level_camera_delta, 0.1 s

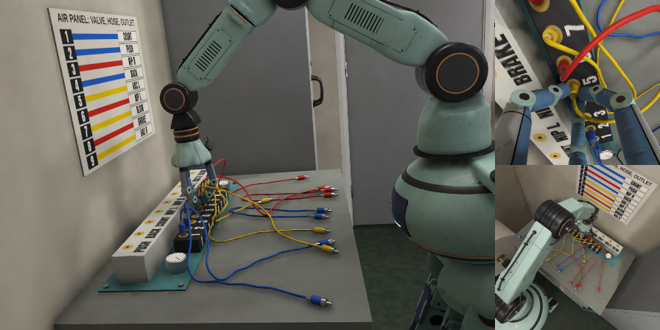R -158 354 1030, 5 100 -3, 56 -5 -83, 10, tips 0 -19 146, 9 5 144, -7 6 144. Base. Camera 1271, -3 26 96, 99 11 0

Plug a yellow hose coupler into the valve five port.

R499477501500500500495t500504499i499499499m501499500 B500500500
